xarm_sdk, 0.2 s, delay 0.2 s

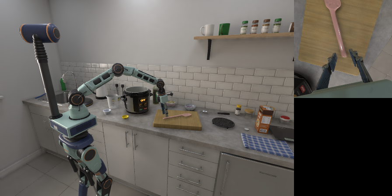R 567 -435 95, 15 -11 -98, -59 -81 0, 50. Base. Camera -496 -1005 653, 77 55 -33, 58 -82 -2
arm.set_servo_cartesian([566.8, -434.8, 94.7, -179.9, -10.5, -36.0])
arm.set_gripper_position(307)
base.move(0.0, 0.0, 0.0)

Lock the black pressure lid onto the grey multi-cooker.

arm.set_servo_cartesian([564.0, -433.0, 172.7, -179.8, -10.5, -36.0])
base.move(0.1, 0.0, 0.0)
